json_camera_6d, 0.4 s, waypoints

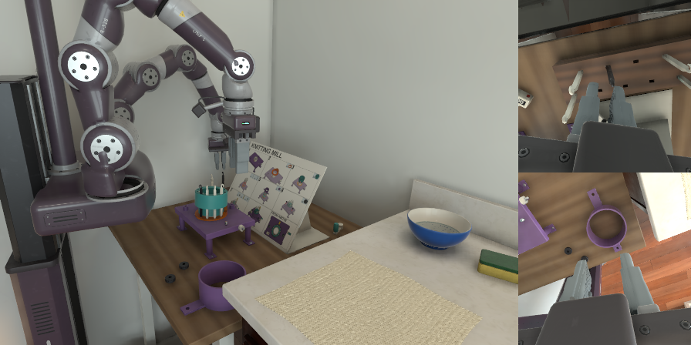R -48 -17 820, -2 95 32, 37 30 -88, 36. L -163 -27 1483, -1 93 37, 97 -7 22, 16. Base. Camera 599, 1 -95 -32
{"right": {"position": [-0.048, -0.017, 0.820], "rotation": [0.928, -0.106, 0.357, 0.372, 0.304, -0.877], "gripper": 0.036}, "left": {"position": [-0.163, -0.027, 1.483], "rotation": [-0.235, -0.365, 0.901, 0.972, -0.075, 0.224], "gripper": 0.016}, "base": [0.000, 0.000, 0.000]}

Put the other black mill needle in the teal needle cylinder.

{"right": {"position": [-0.048, -0.017, 0.820], "rotation": [0.928, -0.105, 0.358, 0.372, 0.303, -0.877], "gripper": 0.036}, "left": {"position": [-0.158, -0.026, 1.487], "rotation": [-0.576, -0.269, 0.772, 0.817, -0.178, 0.548], "gripper": 0.016}, "base": [0.000, 0.000, 0.000]}
